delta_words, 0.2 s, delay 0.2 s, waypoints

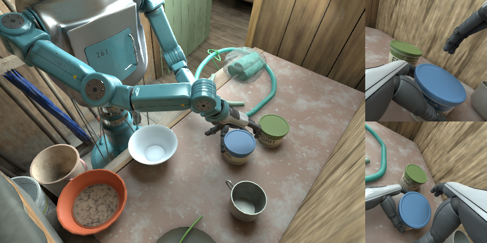R 158 620 484, 0 100 4, 100 0 0, 96, tips 15 -31 111, 21 124 112, 4 125 113. L 194 711 500, 16 42 -89, -98 0 -17, 91, tips 15 6 125, 21 -101 125, 4 -98 126. Camera 1546, 0 75 66, 100 0 0

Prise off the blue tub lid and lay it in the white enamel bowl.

R down 10t500500500i500500500m500499499 L left 12 near 4 cw 8 close 15t502455500i499529504m500518499
